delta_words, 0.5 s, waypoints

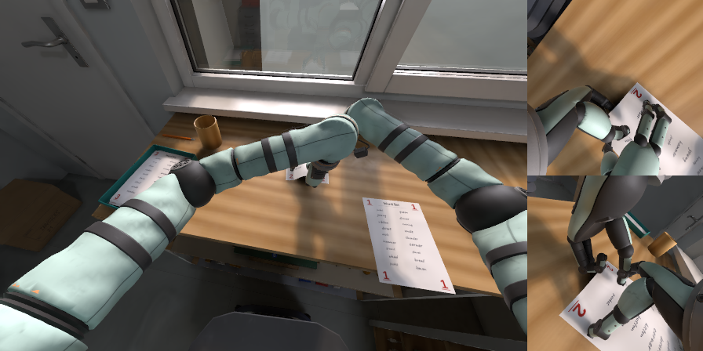R 130 442 346, -3 99 -15, -99 -1 12, 81, tips 13 -12 101, 18 94 101, 4 96 100. L 122 419 324, 8 67 74, 8 -74 66, 13, tips 13 -21 104, 13 -57 105, 5 -37 62. Base. Head 6 36. Camera 450, -3 80 59, 100 3 0

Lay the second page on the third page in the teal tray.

R right 5 up 23 near 1 ccw 1t500495498i500503499m500501500 L right 1 down 2 away 2 tipaway 0 close 12t500492500i500510500m500500500 B500499500
